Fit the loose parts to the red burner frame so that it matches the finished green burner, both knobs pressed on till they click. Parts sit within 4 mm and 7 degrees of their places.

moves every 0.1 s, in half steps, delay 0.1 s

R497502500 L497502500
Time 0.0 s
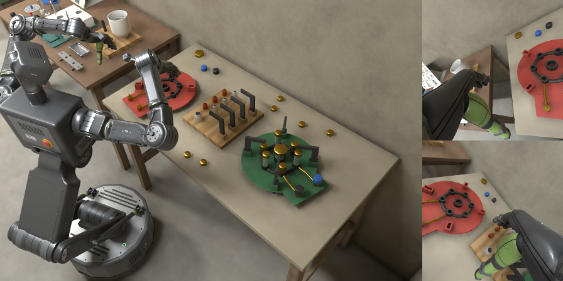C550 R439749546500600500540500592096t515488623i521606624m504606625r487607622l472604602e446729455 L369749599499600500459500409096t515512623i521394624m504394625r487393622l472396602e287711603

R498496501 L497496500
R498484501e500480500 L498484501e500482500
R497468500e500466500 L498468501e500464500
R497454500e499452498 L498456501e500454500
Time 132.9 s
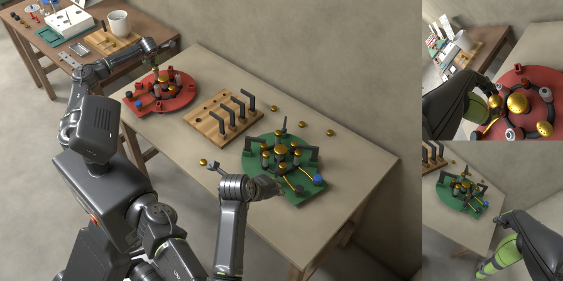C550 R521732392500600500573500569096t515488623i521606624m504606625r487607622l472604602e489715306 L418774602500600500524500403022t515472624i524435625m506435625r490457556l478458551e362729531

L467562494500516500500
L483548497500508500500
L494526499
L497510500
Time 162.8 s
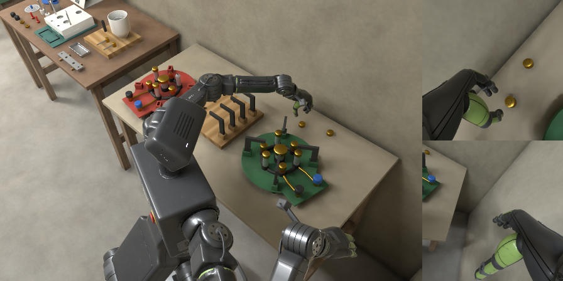C550 R560732351500600500592500540096t515488623i521606624m504606625r487607622l472604602e501715281 L586797538500600499411499455035t515478624i524429625m506428625r490460566l479461560e486739523

L507526500502502499500
hold
hold
hold
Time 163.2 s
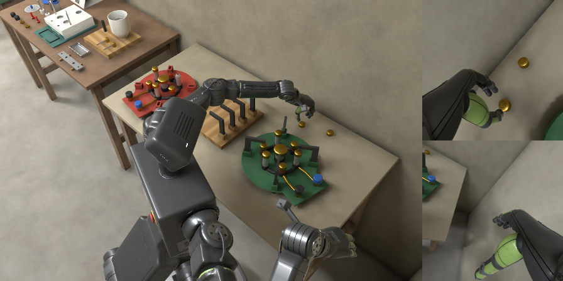C550 R560732351500600500592500540096t515488623i521606624m504606625r487607622l472604602e501715281 L587801537500600500410500456035t515478624i524429625m506428625r490460566l479461560e490742520

hold
hold
L497502500
L496502501
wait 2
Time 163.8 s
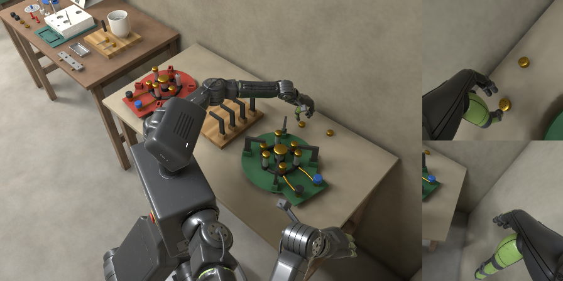C550 R560732351500600500592500540096t515488623i521606624m504606625r487607622l472604602e501715281 L587801537500600500410500456035t515478624i524429625m506428625r490460566l479461560e489742521

hold
L499514498
L499528498
L499538498
L500538500t500496500i500506500m500504500
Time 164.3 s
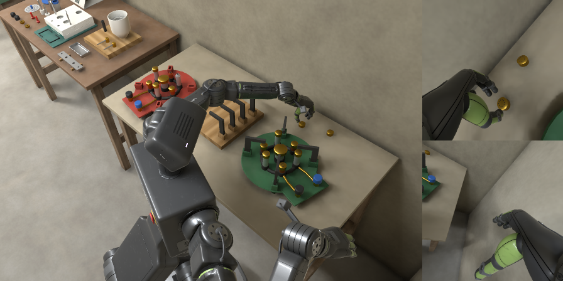C550 R560732351500600500592500540096t515488623i521606624m504606625r487607622l472604602e501715281 L587804537500600500410500456035t515478624i524429625m506428625r490460566l479461560e490743520

L498534501
L498530501t500496500i500506500m500504500
L498518501t500496500m500504500
Lt500501500i499500499m500504500
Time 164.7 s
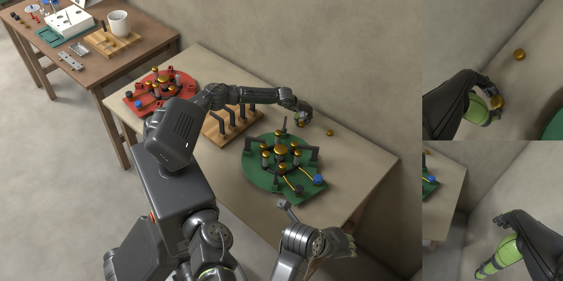C550 R560732351500600500592500540096t515488623i521606624m504606625r487607622l472604602e501715281 L587811537500600500410500456027t515475624i524434626m506432625r490460566l479461560e491747518

Li499500500m500504501
Lt500499500i500501500m500499500
Lt501489498i500506499m500502499r500499499l500500499
L499502498t501483496i499509498m500506497r500500497l501500497
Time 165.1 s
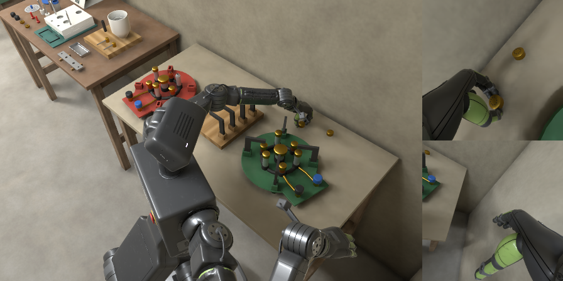C550 R560732351500600500592500540096t515488623i521606624m504606625r487607622l472604602e501715281 L587812537500600500410500456026t515476624i524434626m506435626r490460566l479461560e491747518

L499498498t501483495i498509497m500507497
L499476498t502484496i498510497m500508497r500500497l501500497e499480508
L497450502r500500497l501500497e492466516
L485430506500494500500t502483495i499511497r500500497
